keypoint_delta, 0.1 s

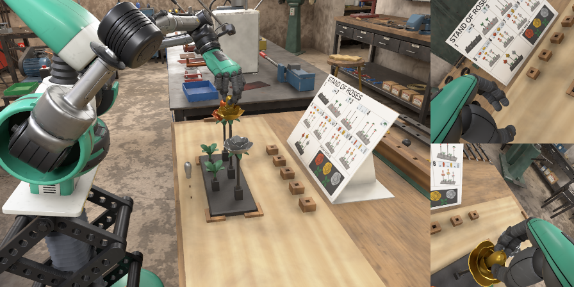R 27 306 913, 0 100 1, 62 0 -78, 15, tips 15 32 124, 24 63 125, 5 61 125, -10 43 56, -22 42 51. L 42 383 1229, 0 100 0, -96 0 29, 30, tips 15 -24 124, 23 -69 125, 6 -69 125, -10 -40 66, -21 -39 60. Base. Camera 598, -2 44 90, 100 4 0

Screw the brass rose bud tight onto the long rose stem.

R501500500516501490481501506t502518494i498490497m500492497r500500500l500500500 L500500500496500501505500498t500500500i500501499m500500500r500500500l500500500 B500500500
